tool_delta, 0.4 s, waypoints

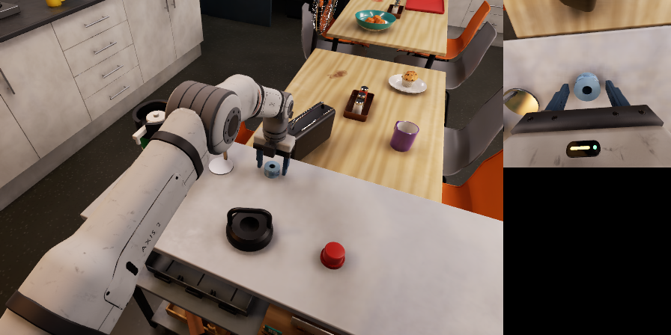R 65 679 703, -1 100 -1, 92 0 -40, 70. Camera 705, 0 70 72, 100 0 0

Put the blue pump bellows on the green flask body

R500500500500500500464
